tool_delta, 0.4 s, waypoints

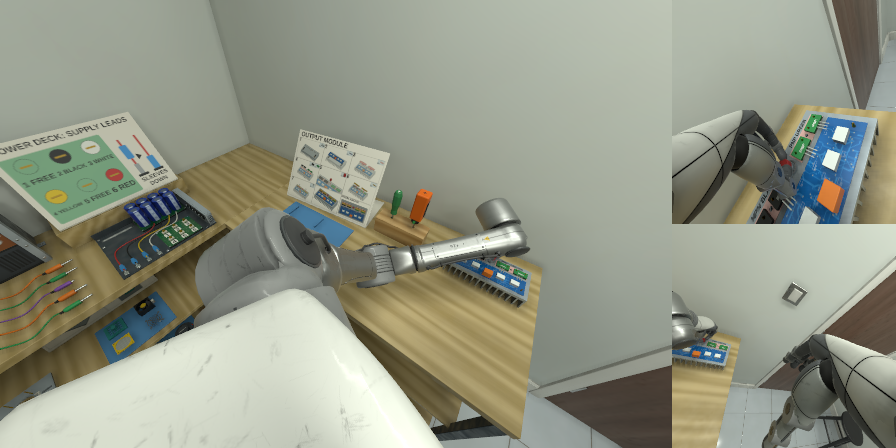R 470 255 106, 0 100 0, 89 0 46, 104, tips 9 -10 133, 25 112 135, 7 113 135, -11 113 131. L 511 595 443, -2 100 2, -95 -1 -33, 1, tips 18 -39 122, 19 -64 123, 7 -48 67, -11 -46 60. Base. Head 63 45. Camera 660, 0 70 71, 100 0 0

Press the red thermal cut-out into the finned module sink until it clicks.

R500500500500500500500 L501500506500500500499t501484493i503516492m500500500r500501500 B500500500
